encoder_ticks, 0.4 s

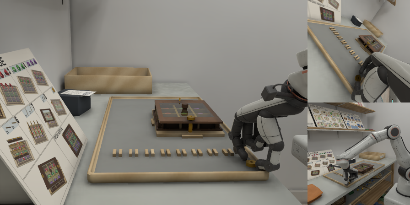R joints -48 20 102 -62 95 102, 479 271 18, 1 -1 -100, 35 -94 1, 17, tips 24 39 155, 24 94 157, 9 62 105, -14 57 94, -30 56 84. Torso joints 373. Base. Camera 765 954 332, -7 -97 -23, -100 7 2
1501,2271,3213,1341,3132,3205,17,24,39,155,24,94,157,9,62,105,-14,57,94,-30,56,84,373,0,0,2048

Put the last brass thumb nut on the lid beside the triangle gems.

1501,2271,3213,1340,3132,3205,9,25,44,155,25,87,157,9,62,105,-14,57,93,-30,56,84,373,0,0,2048
